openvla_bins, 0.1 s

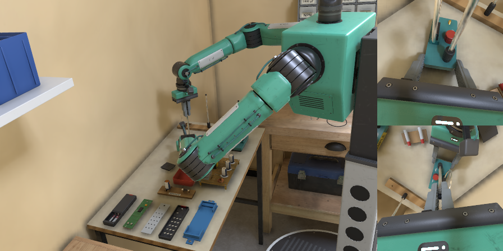R -8 -57 1654, 10 88 46, -86 31 -41, 7. L 1 103 1723, 1 14 99, 99 -12 1, 58. Base. Camera 887, -11 -89 -45

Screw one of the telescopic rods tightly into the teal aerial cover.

128 128 128 132 169 149 0 128 128 128 128 128 128 121 128 128 128
